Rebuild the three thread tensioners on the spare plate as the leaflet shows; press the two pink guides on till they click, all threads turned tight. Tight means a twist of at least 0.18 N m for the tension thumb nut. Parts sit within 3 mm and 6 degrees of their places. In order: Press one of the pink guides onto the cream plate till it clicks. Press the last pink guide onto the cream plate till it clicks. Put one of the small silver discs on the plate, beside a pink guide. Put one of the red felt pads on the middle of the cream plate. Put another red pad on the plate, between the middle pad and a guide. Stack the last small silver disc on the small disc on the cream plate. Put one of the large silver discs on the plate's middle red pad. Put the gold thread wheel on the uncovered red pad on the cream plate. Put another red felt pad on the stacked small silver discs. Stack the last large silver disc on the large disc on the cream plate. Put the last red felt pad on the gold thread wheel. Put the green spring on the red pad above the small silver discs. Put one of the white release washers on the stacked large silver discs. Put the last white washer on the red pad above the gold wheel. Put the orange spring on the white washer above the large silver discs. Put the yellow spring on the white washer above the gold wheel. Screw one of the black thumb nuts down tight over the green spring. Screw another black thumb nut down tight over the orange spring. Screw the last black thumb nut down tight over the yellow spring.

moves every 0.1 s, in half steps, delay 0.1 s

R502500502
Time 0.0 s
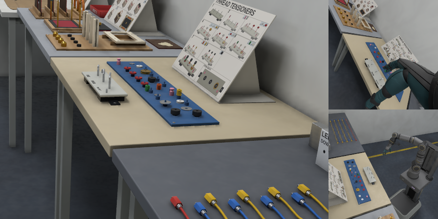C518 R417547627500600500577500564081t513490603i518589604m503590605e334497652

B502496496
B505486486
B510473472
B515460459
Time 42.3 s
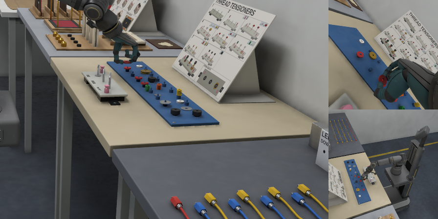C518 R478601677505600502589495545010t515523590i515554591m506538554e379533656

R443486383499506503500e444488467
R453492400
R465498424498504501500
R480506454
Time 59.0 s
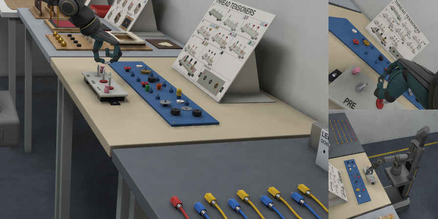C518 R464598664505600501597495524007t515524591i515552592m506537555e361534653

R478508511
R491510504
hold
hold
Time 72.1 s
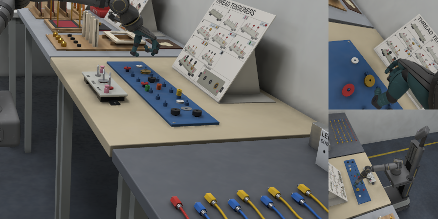C518 R494600702502600501588498547029t513510591i513568591m506537563e395550671

hold
R502504499
hold
hold
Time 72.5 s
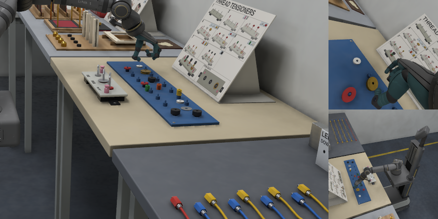C518 R495603704502600501587497550029t513510591i513568591m506537563e396551671

hold
R501514497
R501528497
R502546499
R502552499
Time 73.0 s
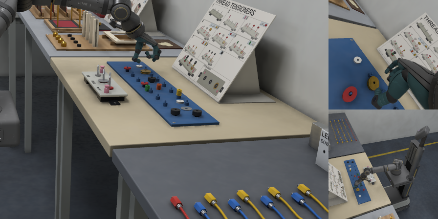C518 R495606704502600501587497550029t513510591i513568591m506537563e396552671

R502544499
R502528499t500502500i500497500
R500514500t501505500i501495501
hold
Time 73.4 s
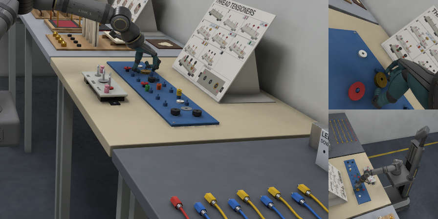C518 R495614704502600501587497550029t513511591i513567591m506537563e397554672

Rt501505500i501495500
R502504499i500495500
Ri500495500
Rt500498500i500499500
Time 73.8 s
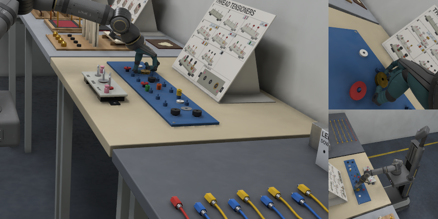C518 R495614704502600501587497550021t513516590i514561592m506537563e397554672

Rt500501500i501497499m500500499
Rt500504499i501495498m500500497
Rt500507499i501493497
Rm500500497
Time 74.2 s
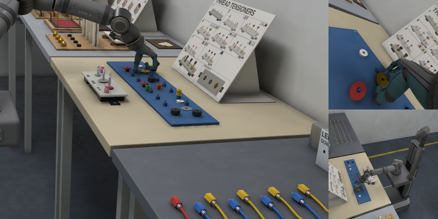C518 R495614704503600501587497550020t514516590i514560591m506537561e397554672

Rt500507499i501491498m500500497
R500500500
R500494500m500500497
R501486497
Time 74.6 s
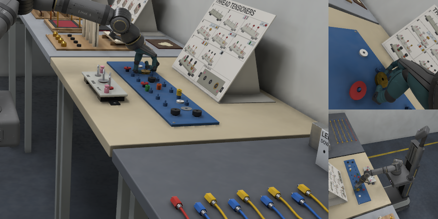C518 R495614704502600501587497550019t514517590i514559592m506537558e397554672

R499466494
R496446482m500500498
R484436454
R475440423
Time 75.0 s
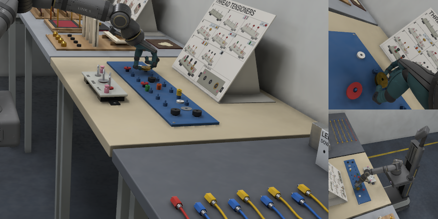C518 R495609703503600501587497550019t513517591i514559592m506537555e396552671

R466454399m500501498
R462470387
R461480381
R461484381498498501500e469450446
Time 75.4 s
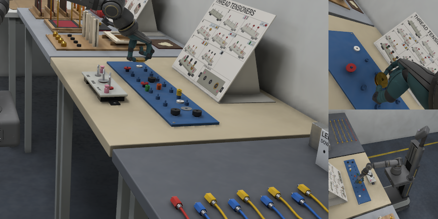C518 R489600687503600502587496550019t513517591i514559592m506538553e390541664

R461486381e471454445
R460486382e470460443
R460486382e473464444
R460486382499498503500e474474452
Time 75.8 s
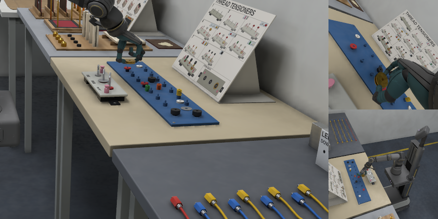C518 R482597665503600502586496550019t513517591i514559592m506538553e384532653

R460486382e478480464
R460488383e483488475
R468494402e488492481
R476500425e497496486
